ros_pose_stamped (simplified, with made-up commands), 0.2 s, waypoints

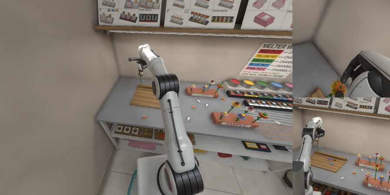R 877 105 168, -1 0 -100, 100 9 -1, 11, tips 25 43 155, 25 87 156, 9 63 89, -15 60 79, -31 59 72. Base. Camera 24 147 688, 70 -8 -71, -12 -99 0
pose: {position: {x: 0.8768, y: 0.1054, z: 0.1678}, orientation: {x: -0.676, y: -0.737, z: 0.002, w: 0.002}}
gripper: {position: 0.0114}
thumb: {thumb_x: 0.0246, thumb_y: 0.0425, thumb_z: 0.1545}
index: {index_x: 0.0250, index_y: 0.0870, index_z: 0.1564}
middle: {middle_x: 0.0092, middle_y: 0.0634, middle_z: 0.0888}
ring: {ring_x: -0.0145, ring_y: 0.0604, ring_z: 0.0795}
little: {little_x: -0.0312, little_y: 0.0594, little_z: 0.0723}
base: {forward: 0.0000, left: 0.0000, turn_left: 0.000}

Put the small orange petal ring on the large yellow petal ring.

pose: {position: {x: 0.8769, y: 0.1056, z: 0.1680}, orientation: {x: -0.676, y: -0.737, z: 0.001, w: 0.002}}
gripper: {position: 0.0080}
thumb: {thumb_x: 0.0246, thumb_y: 0.0435, thumb_z: 0.1545}
index: {index_x: 0.0250, index_y: 0.0860, index_z: 0.1564}
middle: {middle_x: 0.0093, middle_y: 0.0635, middle_z: 0.0888}
ring: {ring_x: -0.0149, ring_y: 0.0609, ring_z: 0.0791}
little: {little_x: -0.0305, little_y: 0.0593, little_z: 0.0724}
base: {forward: 0.0002, left: 0.0002, turn_left: 0.000}
